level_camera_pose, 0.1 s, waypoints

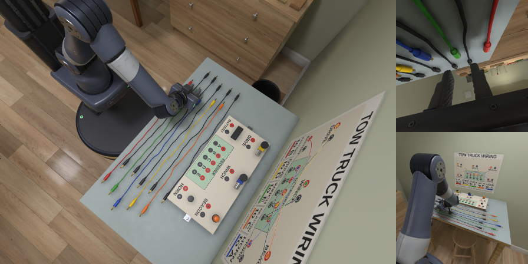R 42 787 451, 49 56 67, -81 0 59, 28. Base. Camera 831, 7 95 31, 100 -7 0
R511697363549556567419500559028 B500500500

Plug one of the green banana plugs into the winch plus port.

R511698363549556567419500559016
